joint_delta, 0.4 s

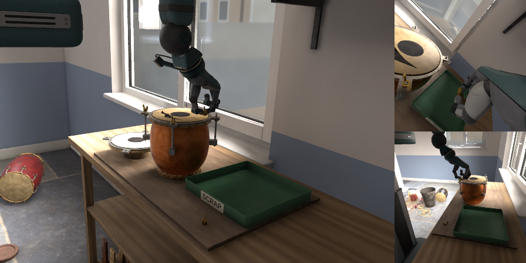R joints -5 51 128 -37 0, 499 52 1043, 1 0 -100, 100 8 1, 2, tips 18 34 106, 18 58 108, 7 45 63. Torso joints 938. Camera -34 -671 1274, 55 78 -30, 82 -57 4

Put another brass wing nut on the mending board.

R591592562351497498t500504498i501494497m500500500
